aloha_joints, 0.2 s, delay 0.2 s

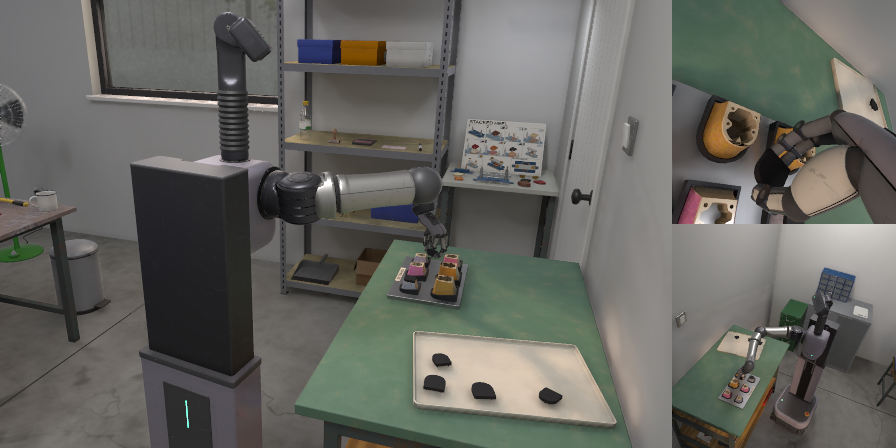R joints 99 56 67 83 78 97 -41, 502 -354 928, 6 14 -99, -39 -91 -15, 27, tips 13 19 104, 20 58 106, 5 58 105, -8 35 51. Torso joints 798. Base. Camera -926 -713 1505, 86 40 -33, 43 -90 2
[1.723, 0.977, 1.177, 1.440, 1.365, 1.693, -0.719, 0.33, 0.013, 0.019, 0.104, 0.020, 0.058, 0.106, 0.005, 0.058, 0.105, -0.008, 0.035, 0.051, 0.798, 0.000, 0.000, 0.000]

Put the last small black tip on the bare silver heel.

[1.644, 0.602, 1.125, 1.090, 1.233, 1.504, -1.100, 0.15, 0.013, 0.023, 0.104, 0.020, 0.055, 0.105, 0.005, 0.056, 0.104, -0.008, 0.035, 0.051, 0.798, 0.000, 0.000, 0.000]
